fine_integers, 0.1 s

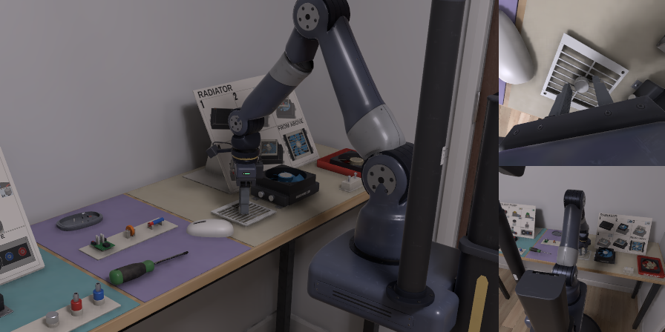R 470 -29 26, 0 0 -100, 66 -75 0, 40. Base. Camera -452 1210 692, 56 -76 -34, -80 -60 3
46989,-2858,2601,29406,11030,-64,3975,0,0,0

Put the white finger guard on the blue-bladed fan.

47033,-2890,2394,29408,11029,-69,3975,-6,14,0
